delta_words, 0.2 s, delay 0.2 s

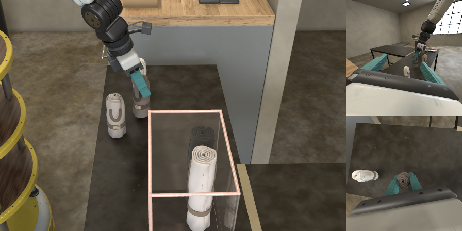R -71 668 1003, 34 93 14, 39 0 -92, 32. L -209 532 1317, 63 7 -78, -76 29 -58, 110. Camera 770, 1 60 80, 100 -2 0

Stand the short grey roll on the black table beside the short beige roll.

R left 7 down 20 near 1 tipaway 0 close 1 L right 0 tipaway 0
